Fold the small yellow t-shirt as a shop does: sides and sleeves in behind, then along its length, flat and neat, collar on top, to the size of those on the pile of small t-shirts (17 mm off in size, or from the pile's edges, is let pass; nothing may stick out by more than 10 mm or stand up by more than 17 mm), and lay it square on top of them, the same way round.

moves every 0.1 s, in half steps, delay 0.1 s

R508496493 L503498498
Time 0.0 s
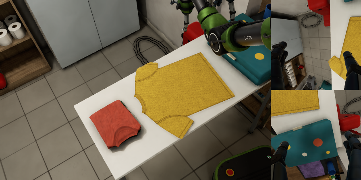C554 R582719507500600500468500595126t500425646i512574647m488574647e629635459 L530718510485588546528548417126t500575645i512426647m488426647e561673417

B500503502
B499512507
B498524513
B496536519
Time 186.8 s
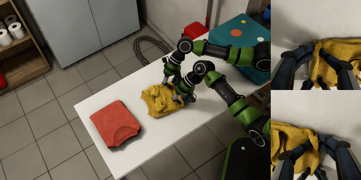C554 R514779451496600492584508553008t500486646i512511648m488512648e614728441 L524779425491600502404492472008t500513646i512489648m488487647e592730355

R501504497t500499500i500494499m500493499 Lt500500499i500502498m500507499
Ri500497498m500492499 Li500502498m500508499
Rm500492499 Lt500499500m500507499
Rm500492498 Lm500508499
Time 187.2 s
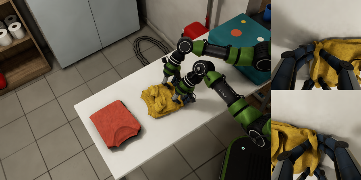C554 R514779451496600492584508553008t500484646i512509648m488508648e614728441 L524779425491600502404492472008t500514646i512489647m488490648e591730355

R501504497t500512495i500487495m500489494 Lt500495498i500505498m500507497
Rt500523488i500479490m500481489 Lt500483492i500514494m500515492
Rt500531482i500473486m500475485 Lt500473485i500522489m500523487
Rt500529483m500476486 Lt500471483i500523488m500525486
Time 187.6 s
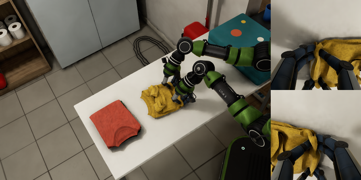C554 R514779451496600492584508553003t500486645i512506647m488506647e614728441 L524779425491600502404492472004t500513645i512491646m488493647e591730355

Rt500528484
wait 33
R499500498 L498498497
R499496498 L496496498
R496492498 L494492497
R494488497 L493488495
R491482496 L490482494
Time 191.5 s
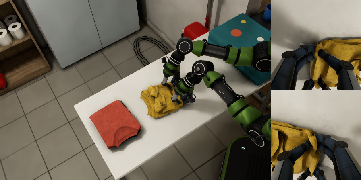C554 R514779451496600492584507553003t500486644i512506647m488506647e614728441 L524779424491600502404492472003t500512644i512492646m488493647e591730355

R490478494 L490478494
R489474493 L488474495
R486472492 L487472494
R484468493 L484466493
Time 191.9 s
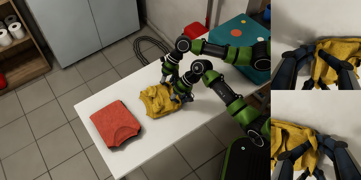C554 R512776450496600492584507553002t500486644i512506647m488506647e612727441 L522776424491600502404492472002t500512644i512492646m488493647e590730355

R483464491 L482464492
R483460491 L482462492
R484460493 L482462492
R483460494 L484462493
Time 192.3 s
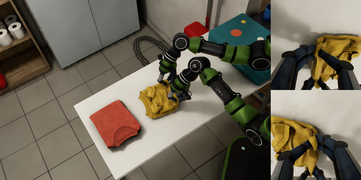C554 R509770449496600492584507553002t500486644i512506647m488506647e609726441 L518770423491600502404492472002t500512644i512492646m488493647e589730356

R484460493 L484460493
R484460493 L484460493
R487460494 L484460493
R487460494 L486460492
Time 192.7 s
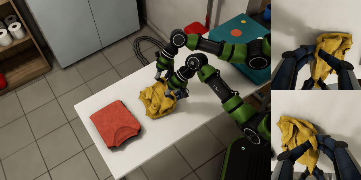C554 R506764448496600492584507553002t500486644i512506647m488506647e606724442 L515763422491600502404492472002t500512644i512492646m488493647e587729357

R489460493502498499500 L487460494
R489458493 L487460494502500499500
R490456494501500497500 L488458495
R491458496 L490458494501500497500
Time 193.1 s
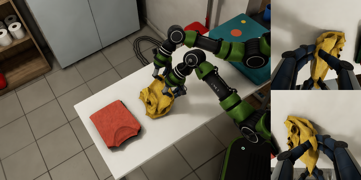C554 R503757447497600493584507554002t500486644i512506647m488506647e602722442 L513757421491600502404492472002t500512644i512492646m488493647e585728359

R491458496501500497500 L491458496
R494458497 L493458495501500497500
R494456497502500499500 L493456495
R495456496502500499500 L493456495501500497500
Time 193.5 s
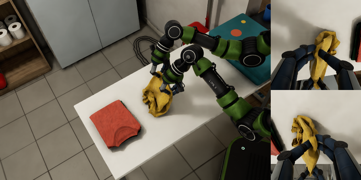C554 R502750446498600493584505554002t500486644i512506647m488506647e598720442 L511750420492600503404494472002t500512644i512492646m488493647e582726360

R494456497502500499500 L494456497
R495456496502500496500 L494456497501500497500t500473485
R496456498 L495456496
R498456497 L497456495501500497500
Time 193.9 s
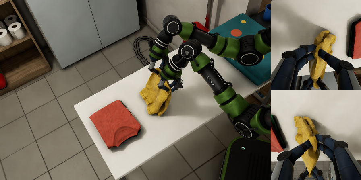C554 R500743446499600494584504554002t500486644i512506647m488506647e595718442 L509742420494600504404495471002t500512644i512492646m488493647e580725363

R498458497 L498456497501500497500
R498456497502498499500 L496456498501500497500
R498454497 L498456497501500497500
R499454498502500496500 L498456497501500497500
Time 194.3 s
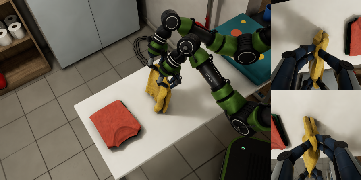C554 R500735446500600495584503554002t500486644i512506647m488506647e592715443 L509735419496600504404497471002t500512644i512492646m488493647e577723365

R499456498 L498456497
R499458498 L498458497501500497500
R499464498 L499462498
R499468498502500499500 L499468498
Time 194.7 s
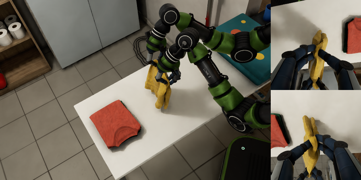C554 R499728446502600496584501554002t500486644i512506647m488506647e588713443 L508728419497600504404498471002t500512644i512492646m488493647e574721367

R502474499 L501474497
R502480499 L501478497
R502484499 L502484499
L502490499
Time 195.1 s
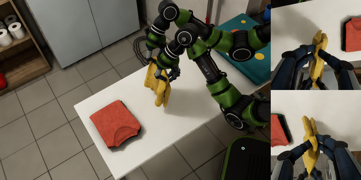C554 R499724446502600496584500554002t500486644i512506647m488506647e586711443 L508723419498600505404499472002t500512644i512492646m488493647e572719369

hold
hold
hold
hold
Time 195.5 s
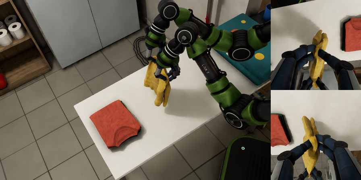C554 R499723446502600496584500554002t500486644i512506647m488506647e586710443 L508722419498600504404499472002t500512644i512492646m488493647e572718370

hold
hold
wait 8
R502492499 L502494499
R502480499e497478502 L502480499e496480500
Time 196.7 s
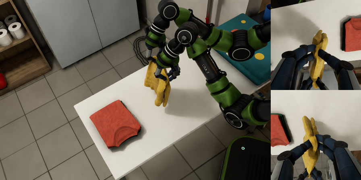C554 R499723446502600496584500554002t500486644i512506647m488506647e586710443 L508722419498600504404499472002t500512644i512492646m488493647e572718370

R502462499e497460502 L502462499e496462500
R502446499e497446502 L502446499e497446502
R503440498e494440501 L503440498e495442503
R503440498e494442501 L503442498e497444502
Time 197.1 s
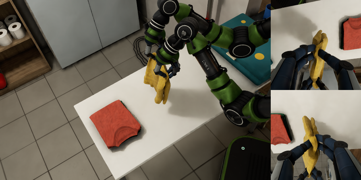C554 R499716446502600496584500554002t500486644i512506647m488506647e586705443 L507716419498600504404499471002t500512644i512492646m488493647e572714370

R503452498e498446501 L502452499e499448498
R502472499
L502488499
hold
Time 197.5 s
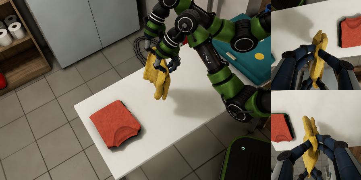C554 R499709446502600496584500554002t500486644i512506647m488506647e586697443 L508709419498600505404499472002t500512644i512492646m488493647e572705370

hold
hold
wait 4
R506498499 L504498500502502499500
R512498500499502498500 L509498499
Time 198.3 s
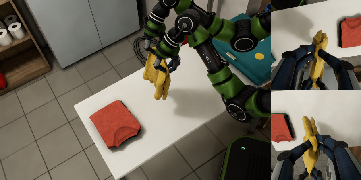C554 R499709446502600496584500554002t500486644i512506647m488506647e586697443 L508709419498600505404499472002t500512644i512492646m488493647e572705370

R518500503 L514500501500504500500
R524500505500504500500 L519500501500504500500
R529500506500506500500 L523500503500506500500
R535500505500508500500 L527500503500506500500
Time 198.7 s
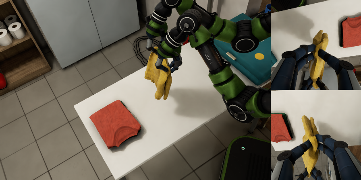C554 R501709446503600496585500552002t500486644i512506647m488506647e587698443 L510709419498600505404500474002t500512644i512492646m488493647e573705369

R539502507500508500500 L531502505500508500500
R543502507500508500500 L536502507500510500500
R547504510502510499500 L539502507500510500500
R550502510502510499500 L539504507499510498500
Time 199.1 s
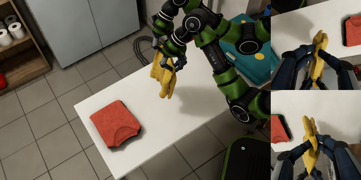C554 R508710448502600496588500548002t500486644i512506647m488506647e592702443 L515709421498600505402500479002t500512644i512492646m488493647e575707369

R553502511500512500500 L539504507499510498500
R553502511500512500500 L540504509500512500500
R552504509499512498500 L542504508500512500500
R552504509501510497500 L542502508502512499500
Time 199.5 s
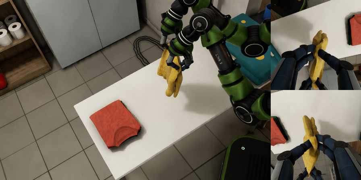C554 R517710450502600496591500542002t500486644i512506647m488506647e598706443 L521710422499600505401500485002t500512644i512492646m488493647e579708368

R550502510501510497500 L542502508501512497500
R550502510500510500500 L539502507499512498500
R552504509500510500500 L541504506500510500500
R552504509500512500500 L542504508500510500500
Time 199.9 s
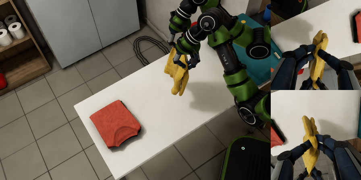C554 R525711452502600496593500536002t500486644i512506647m488506647e604710443 L528711424500600505400501492002t500512644i512492646m488493647e582710367

R552502509500512500500 L542504508500510500500
R552502509502512499500 L540502509500512500500
R552502509501510497500 L539504507500512500500
R551504507501510497500 L540504509502512499500
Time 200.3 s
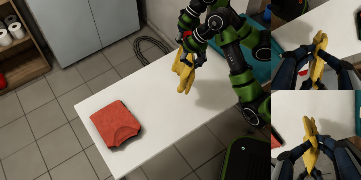C554 R534712454502600496596500530002t500486644i512506647m488506647e610713443 L535712426500600505400500498002t500512644i512492646m488493647e586711366

R551504507499510498500 L540504509501510497500
R552504509500512500500 L540502509499510498500
R552502509500512500500 L542502508500512500500
R552502509500512500500 L542504508500512500500
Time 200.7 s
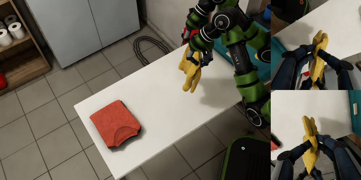C554 R542713456502600495597499524002t500486644i512506647m488506647e617716442 L542713427501600505400501504002t500511644i512492646m488493647e588712366

R551504507502510499500 L542504508500512500500
R551504507502510499500 L539504507500510500500
R551504507501510497500 L539502507502510499500
R548502507499510498500 L537502508502510499500
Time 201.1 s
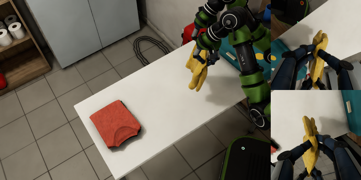C554 R551713457502600495598499517002t500486644i512506647m488506647e624718441 L549713429501600504401501511002t500511644i512492646m488493647e592713365

R543502507500510500500 L535502508501510497500
R540502505500510500500 L532502507499510498500
R533502504500508500500 L526502505500508500500
R528502504500506500500 L523502503500506500500
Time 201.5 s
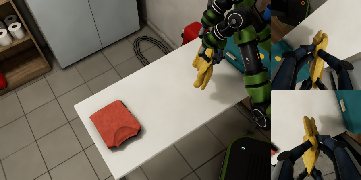C554 R558714459502600495599499512002t500486644i512506647m488506647e629720439 L554714431503600504401502517002t500511644i512492646m488493647e594714364

R523500503500504500500 L517502502500504500500
R517500502502504499500 L514500501500504500500
hold
R506498499
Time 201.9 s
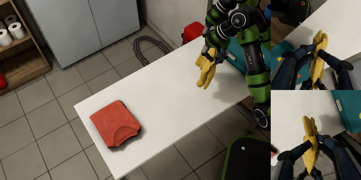C554 R562714459502600495600499509002t500486644i512506647m488506647e633720439 L557714431503600504402502519002t500511644i512492646m488493647e595714364

hold
R502498496
hold
hold
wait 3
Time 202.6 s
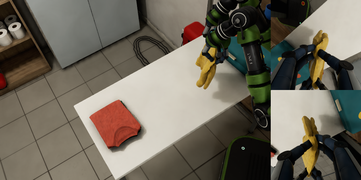C554 R562714459502600495600498509002t500486644i512506647m488506647e633720438 L557714432503600504402502520002t500511644i512492646m488493647e595714364

B501503499
B502508496
R500498496500500500500 B503514492
R499498494 B504519490
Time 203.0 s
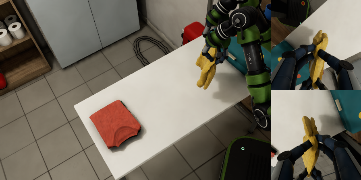C554 R562715459502600495600498508002t500486644i512506647m488506647e632720437 L557714431502600504402502520002t500511644i512492646m488493647e594714363

B505524487
B507528484
B508533482
B509538479
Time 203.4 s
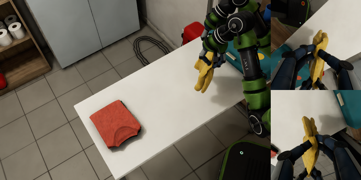C554 R559714453502600495600498504002t500486644i512506647m488506647e629720429 L553714426503600504403502524002t500511644i512492646m488493647e588714356

B510542476
B511546474
B512550473
B513554470
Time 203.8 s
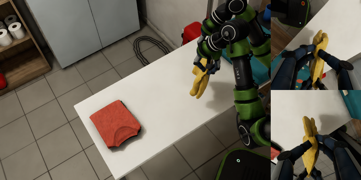C554 R554715445502600495600498497002t500486644i512506647m488506647e622720415 L546714417503600504405502531002t500511644i512492646m488493647e576714345

B514557468
B515560467
B516563465
B517565464
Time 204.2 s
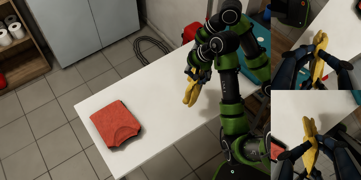C554 R546714432501600495599498488002t500486644i512505647m488506647e611720397 L535714406503600504408502540002t500511644i512492646m488493647e558714332

B517567463
B517569462
B518570461
B518571460
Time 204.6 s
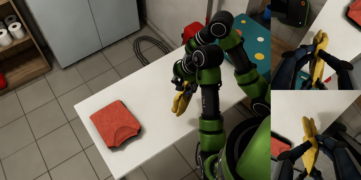C554 R535715420500600495597498476002t500486644i512505647m488506647e595720377 L521714395504600503413502550002t500511644i512492646m488493647e536714318

B518571460
B519571460
B519571460
B518571461
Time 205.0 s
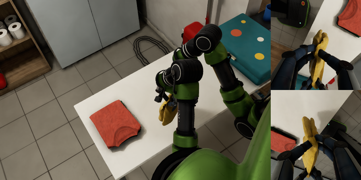C554 R522714407500600495594498465002t500487644i512505647m488505647e576720358 L505714384504600503420502560002t500511644i512492646m488493647e510714307

B517570462
B517568462
B517566463
B516564464
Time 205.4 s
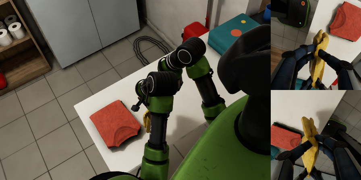C554 R507714397499600495589498454002t500487644i512505647m488505647e556720341 L488714376504600502428502569002t500511644i512492646m488493647e484714298

B516562465
B515559467
B514555469
B513552471
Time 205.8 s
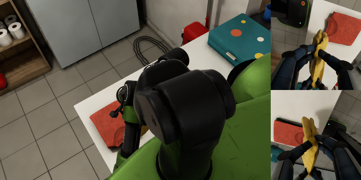C554 R493714389499600495583498445001t500487644i512505647m488505647e536720329 L472714370505600502436502576002t500511644i512492646m488493647e460714294

B512549473
B510545475
B509540478
B509535481
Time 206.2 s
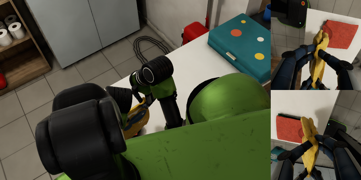C554 R482714384498600495578498438001t500487644i512505647m488505647e519720320 L459714367505600501442502582002t500511644i512492646m488493647e440714292

B508531483
B506526485
B504521488
B504516491
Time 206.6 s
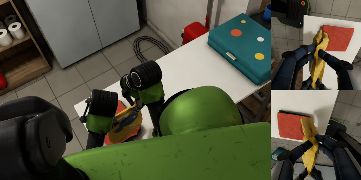C554 R474715381498600495575498434001t500487644i512505647m488505647e508720315 L451714366505600501447502585002t500511644i512492646m488493647e428714292

B503512494
B501506497
hold
hold
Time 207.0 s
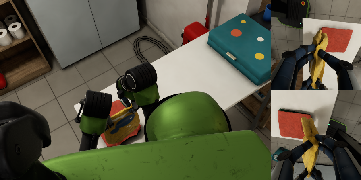C554 R471714380498600495573498432001t500487644i512505647m488505647e504720314 L447714365505600501448502586002t500511644i512492646m488493647e423714291

hold
hold
hold
hold
